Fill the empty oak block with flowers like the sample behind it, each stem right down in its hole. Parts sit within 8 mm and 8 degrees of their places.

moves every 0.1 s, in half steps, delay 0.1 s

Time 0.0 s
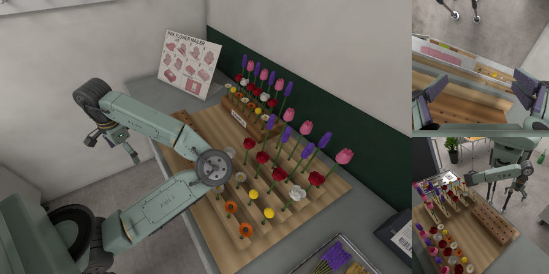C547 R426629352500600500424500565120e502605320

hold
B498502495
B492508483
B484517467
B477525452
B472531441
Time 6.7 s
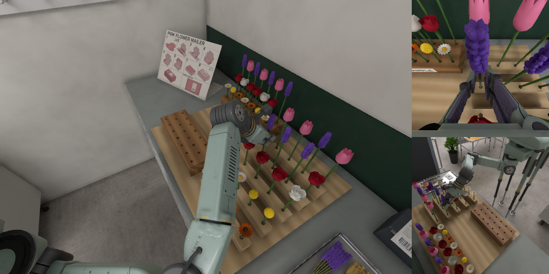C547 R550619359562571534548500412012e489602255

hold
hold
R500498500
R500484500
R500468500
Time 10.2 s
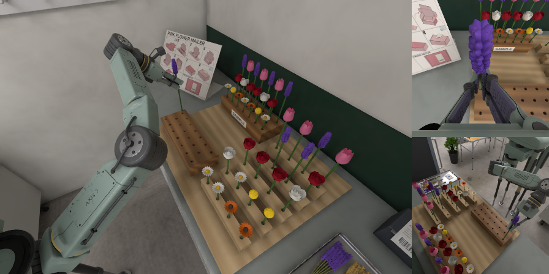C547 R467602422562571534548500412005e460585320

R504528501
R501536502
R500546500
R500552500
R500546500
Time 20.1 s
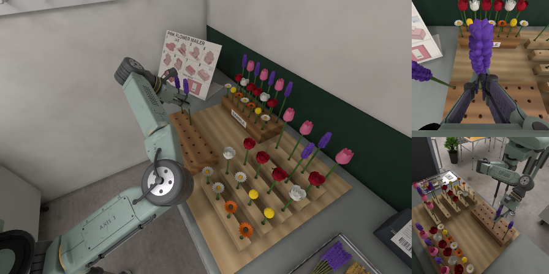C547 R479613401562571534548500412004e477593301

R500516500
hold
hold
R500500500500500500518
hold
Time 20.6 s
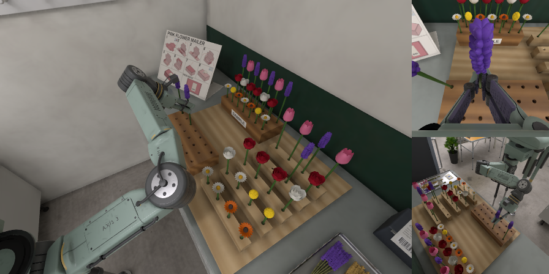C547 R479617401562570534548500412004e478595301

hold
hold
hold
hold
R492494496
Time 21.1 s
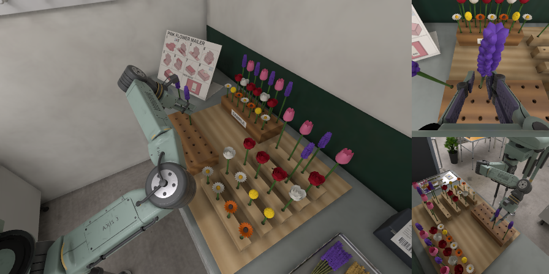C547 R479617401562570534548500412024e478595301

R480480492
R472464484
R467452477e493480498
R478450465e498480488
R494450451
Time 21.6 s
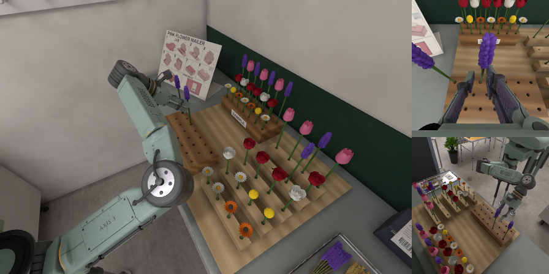C547 R475612399562570534548500412024e477592301

R521456436
R542460423
R559466417
R571472415
R576480420e525518416
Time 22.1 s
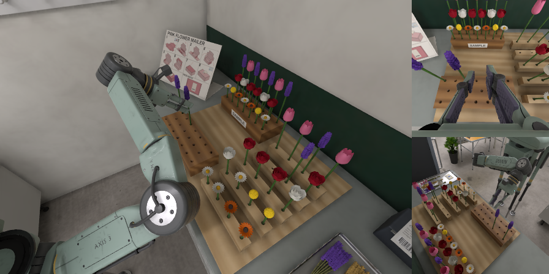C547 R480599381562570534548500412024e482588285

R582484424e521524419
R587486425
R585488427
R588492428e503510415
R590494428e494498411
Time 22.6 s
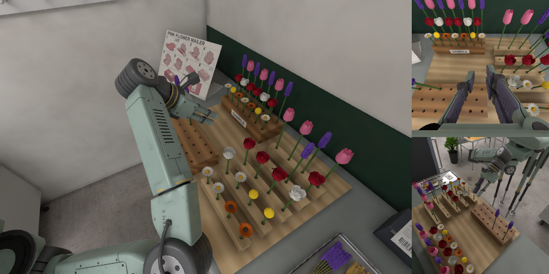C547 R501595360562571534548500412024e487594263

R588496430
R589498432
R590502434
R594506433
R595512437500500500500
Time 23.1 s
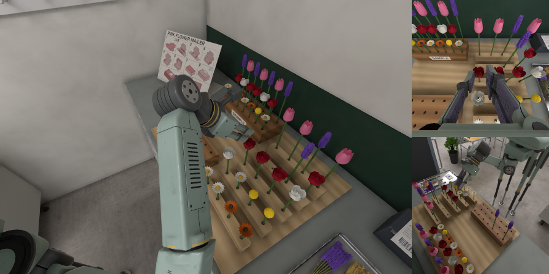C547 R526594341562571534548500412024e486597243

R594520441
R592532448
R587544458
R576558475
R563566494e509546501
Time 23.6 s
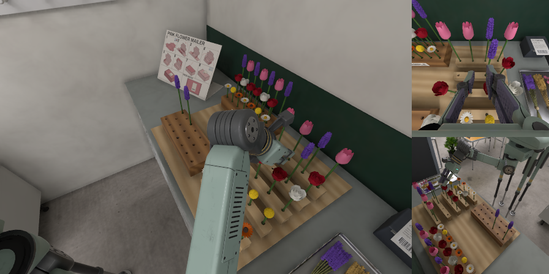C547 R550601326562571534548500412024e485606234

R550568511e509542509
R542564524e510538518
R534552525
R523532518
R513516508
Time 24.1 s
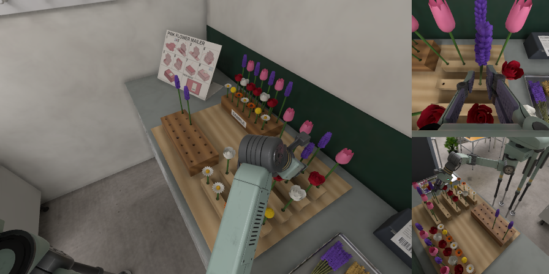C547 R563616328562571534548500412024e488616237

R506506504
hold
R498500501
hold
R500500500500500500482
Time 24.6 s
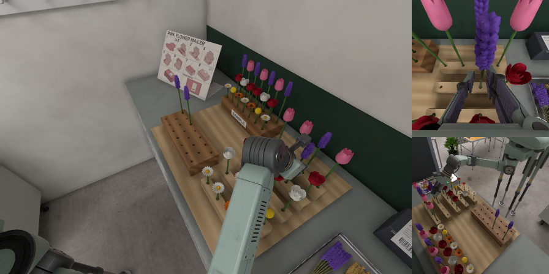C547 R566620330562571534548500412024e488617238

hold
hold
hold
hold
hold
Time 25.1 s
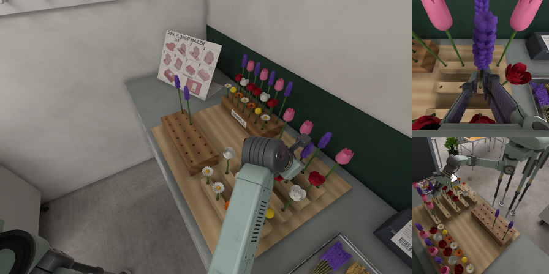C547 R566620330562571534548500412005e488617238

R500492500
R500476500
R500460500
R498446501
R500444500
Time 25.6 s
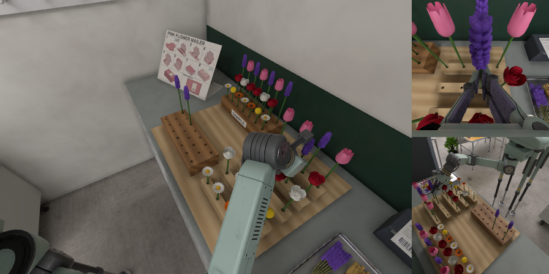C547 R566615330562571534548500412005e488614240

R500448500
R494456506
R482462521
R468472536
R459478547
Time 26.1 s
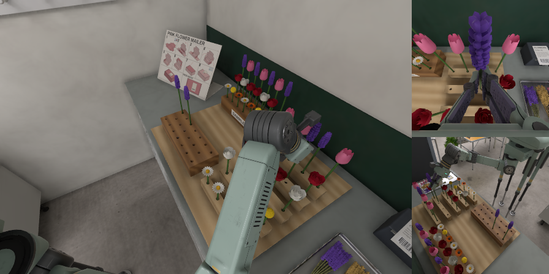C547 R565603331562571534548500412005e488606244

R448484558
R437488565
R430492568
R422494570
R417498568e501488546
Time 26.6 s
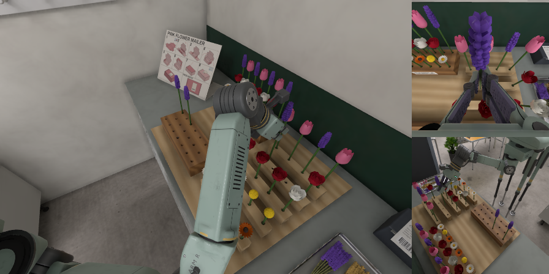C547 R551598345562571534548500412005e488600252

R409502568
R408504565
R404504560
R404506553
R401508550
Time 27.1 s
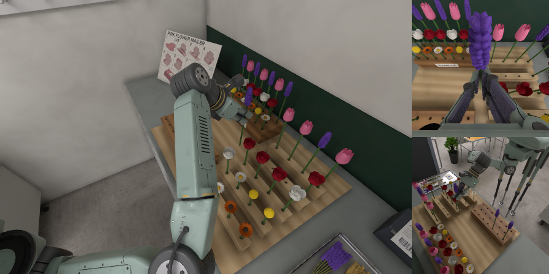C547 R526598365562570534548500412005e488597264

R404508547
R409510543
R417510536e491492547
R426510531e492496545
R439508525
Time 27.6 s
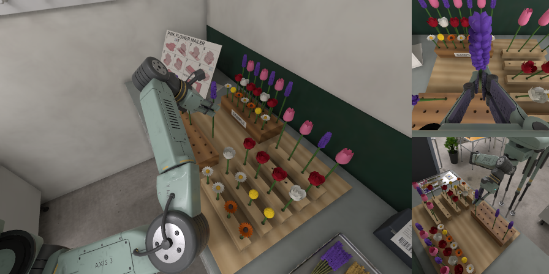C547 R503600376562570534548500412005e485593276

R453506518
R472506511
R487504504
R498500501
hold
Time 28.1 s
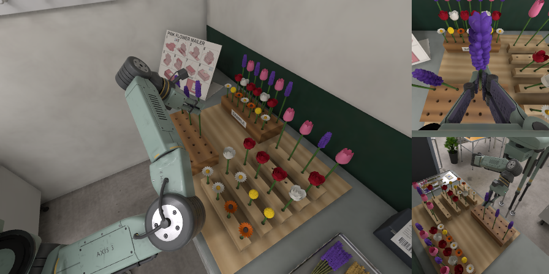C547 R490602381562571534548500412005e484592282

hold
hold
R500508500
R500516500
R502528499
R502536499
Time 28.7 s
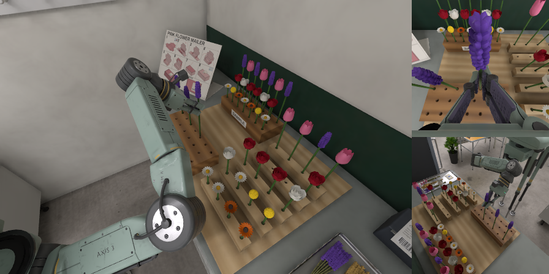C547 R490604381562571534548500412005e484592282

R500546500
R500550500
R500544500
R500534500
R500518500
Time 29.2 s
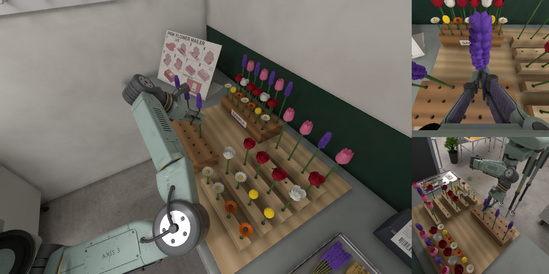C547 R490615381562571534548500412005e486598281

R500506500
hold
hold
R500500500500500500518
hold
hold
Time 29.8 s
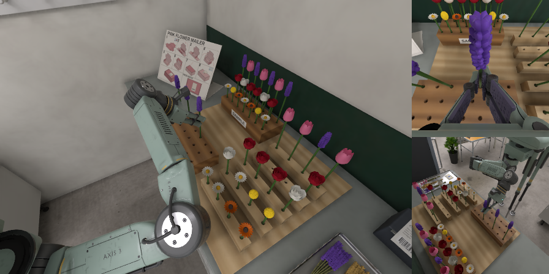C547 R490617381562571534548500412005e487599280

hold
hold
hold
R492494496
R478482491
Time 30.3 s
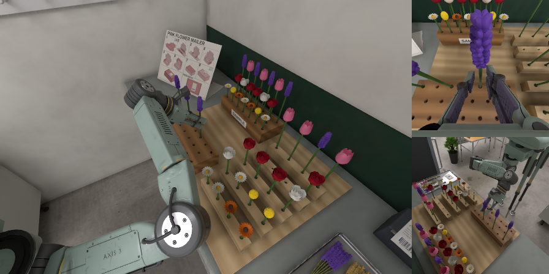C547 R490617381562571534548500412024e487599280

R467468484
R465460476
R477458468
R494458458
R520462451e506498460
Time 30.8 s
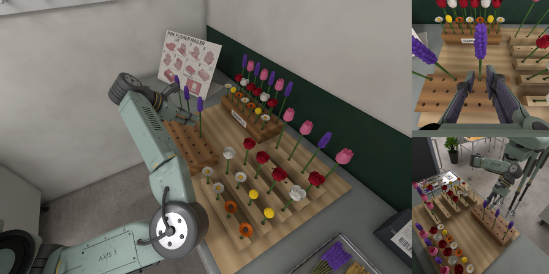C547 R484610377562570534548500412024e485594279

R545466451e506498448
R570474456e499482429
R590478461e497484429
R606486469e503506446
R614496481
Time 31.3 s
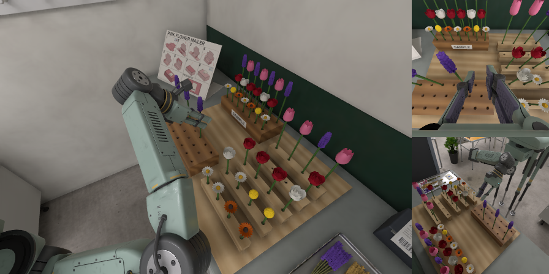C547 R494601365562571534548500412024e486591264

R614504489
R612510494
R612518501
R609526504
R608532506
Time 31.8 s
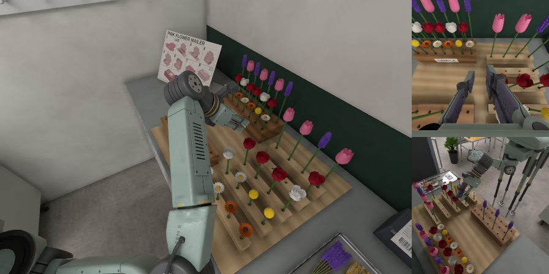C547 R527602361562571534548500412024e488597258

R604538509
R602544514
R595546519
R584546523
R570542525
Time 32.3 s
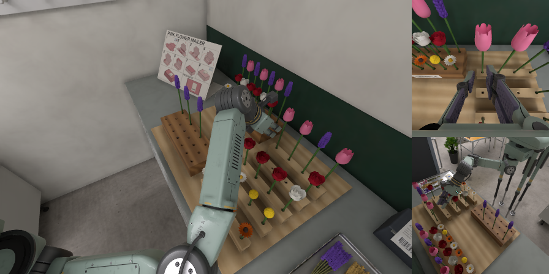C547 R555612363562571534548500412024e490604264

R551536525
R532524521
R515512514
hold
hold
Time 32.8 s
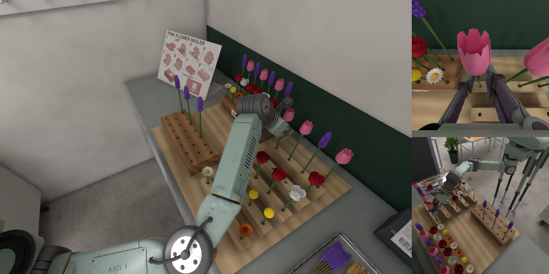C547 R567620368562571534548500412024e490607272

hold
R500502500500500500483
hold
hold
hold
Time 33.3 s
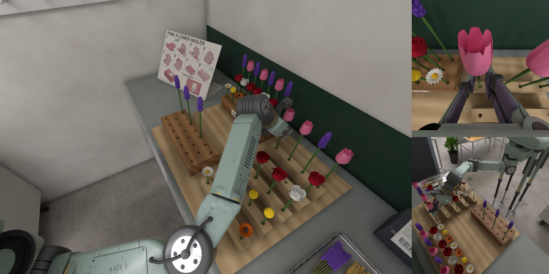C547 R567620368562571534548500412016e490607272

hold
hold
R500496500
R500484500500500500497
R500468500
R500452500
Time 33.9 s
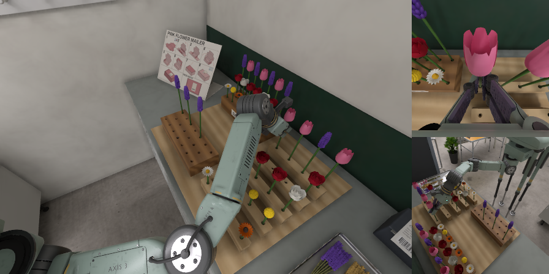C547 R567619368562571534548500412005e490607272

R499442503
R498446501
R497450503
R484456514
R463456529
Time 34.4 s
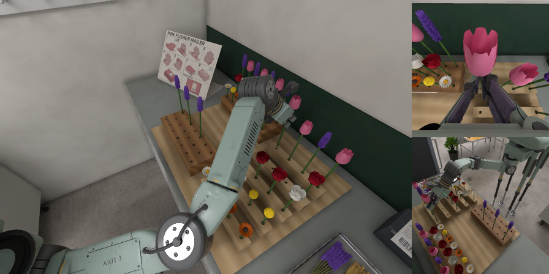C547 R567606368562571534548500412004e488599276

R441458545
R427464558
R418470565e483482544
R413474569e480484549
R413480567
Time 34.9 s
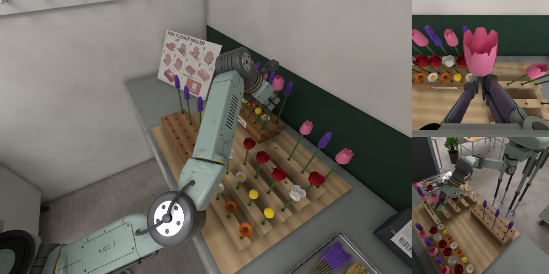C547 R551595381562571534548500412004e483593285

R411482568
R410484566
R408488566
R408490565
R405492563
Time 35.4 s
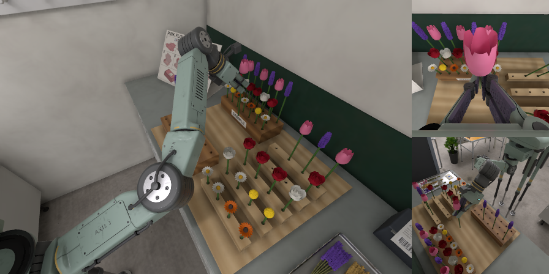C547 R527591399562570534548500412004e477588298

R405496557
R400500554
R399508546
R395514539
R399522521
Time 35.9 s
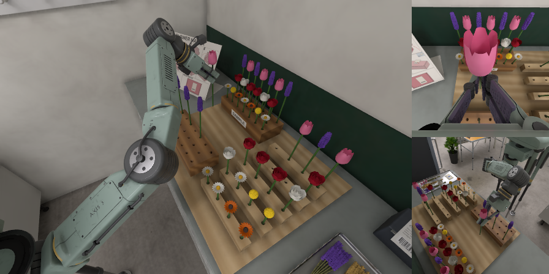C547 R501591415562571534548500412004e467585312

R404530503e497512511
R419540485
R432544474
R454538471
R473526475
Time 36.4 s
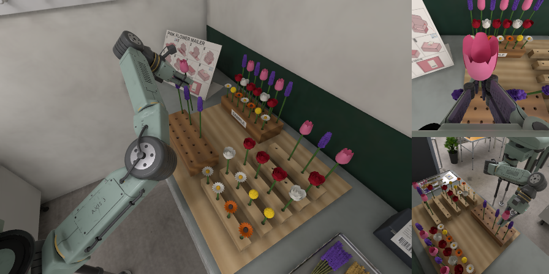C547 R479598415563570534548500412004e467588314

R489514485
hold
R500502500
hold
hold
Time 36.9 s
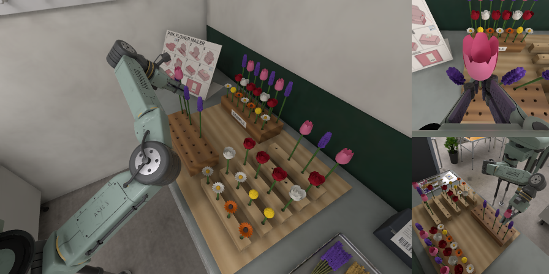C547 R473603411562570534548500412004e469589312

hold
R504500501496500506500
R506500500493500511500
R504500501495500510500
hold
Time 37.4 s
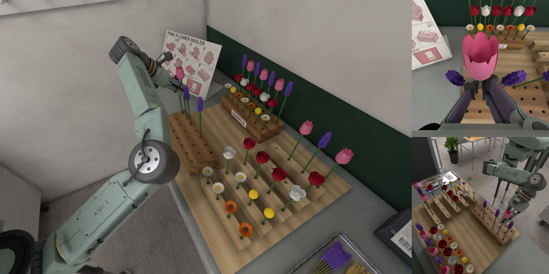C547 R474603411559575532548500412004e468589313

hold
R498508501
R498516501
R500526500
R500536500
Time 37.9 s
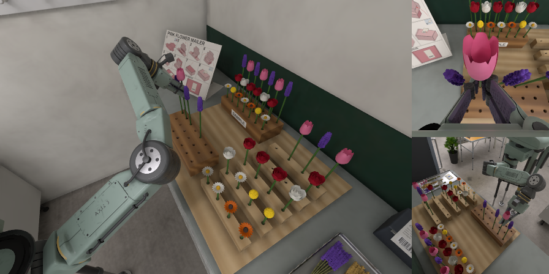C547 R474605412558575532548500412004e469590313

R500548500
R500552500
R501544502
R500532500
R500518500
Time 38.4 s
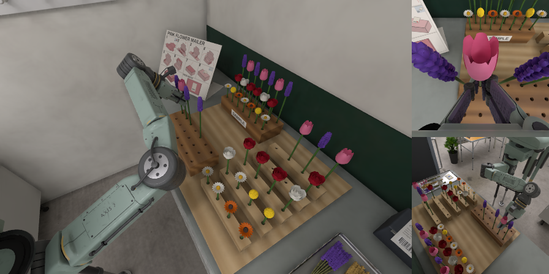C547 R474617412558575532548500412004e472595312

hold
R500500500
hold
R500500500500500500518
hold
hold
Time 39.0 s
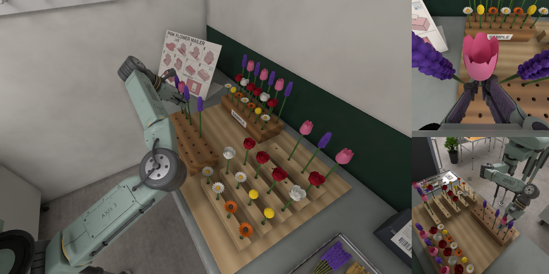C547 R474618412558575532548500412007e472596312

hold
hold
hold
R497498499
R485488494
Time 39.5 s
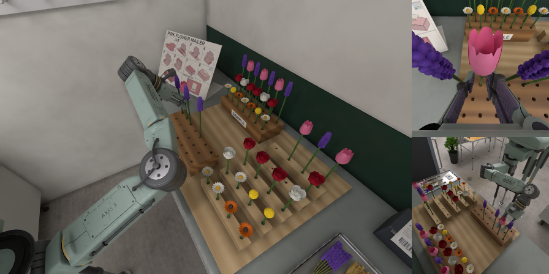C547 R474618412558575532548500412024e472596312

R470474487
R460462475
R461456460
R478454442
R496456425e522484453
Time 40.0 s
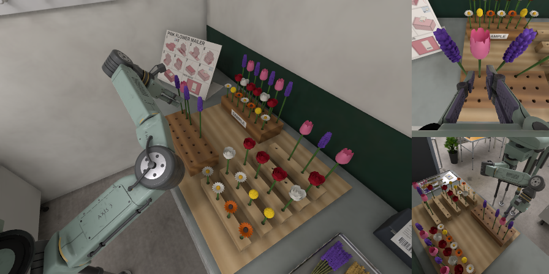C547 R466610405558575532548500412024e471592311

R519466411499500498500e533494436
R540474404
R556480403e538488399
R568486406500502500500e533484385
R576492413
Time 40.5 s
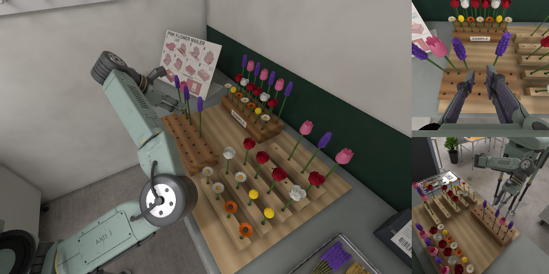C547 R474602381559574532548500412024e480589291

R585496421499500498500
R594498433499500498500
R601498443
R604500452
R605502461501500497500
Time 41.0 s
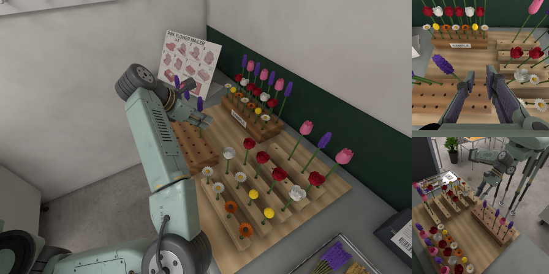C547 R498601363560573533548500412024e486592266

R611504465
R609506468
R611508471501500497500
R609510474e506528481
R610518476501502497500e507530489
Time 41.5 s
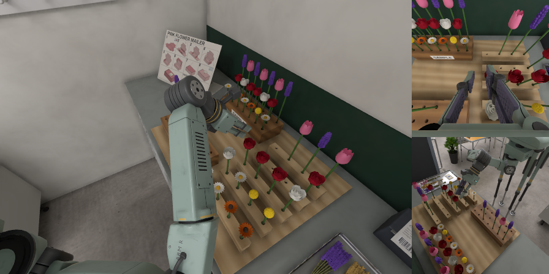C547 R524602354560572533548500412024e488599253

R609524480
R607530485501500497500
R606536488
R602544497501500497500
R597548507
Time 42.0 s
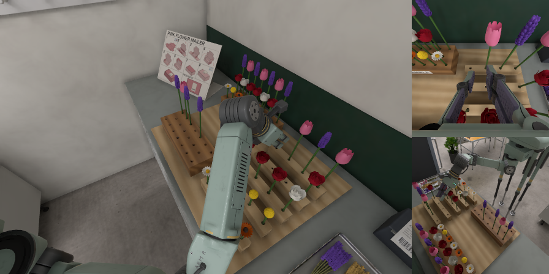C547 R557610348561572533548500412024e489606252

R582546519501500497500
R564538527
R542528526
R523518520
R510508511
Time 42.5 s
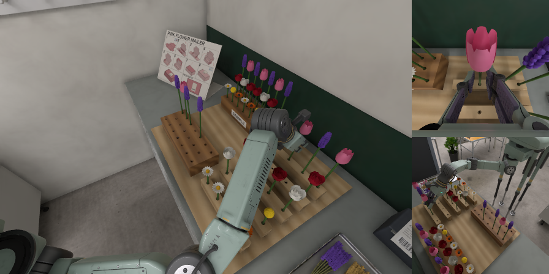C547 R575620353562571534548500412024e491611262

hold
hold
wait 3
R500500500500500500483
hold
hold
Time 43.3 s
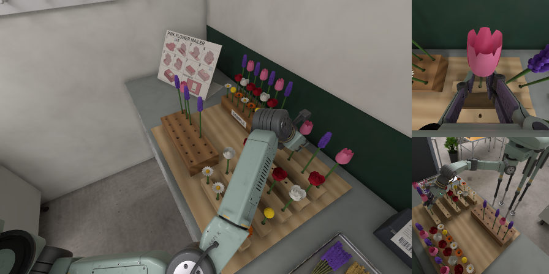C547 R575621354562571534548500412024e491611263

hold
hold
hold
R500490500
R500476500500500500497
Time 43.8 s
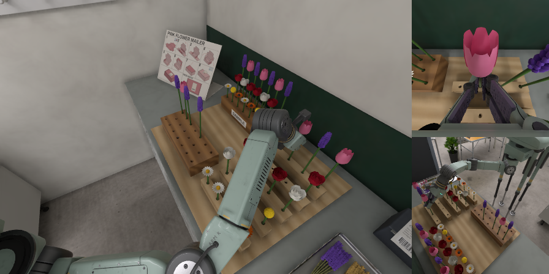C547 R576621354562571534548500412005e491611263

R498458501
R498448501
R500444500
R500450500
R492452507
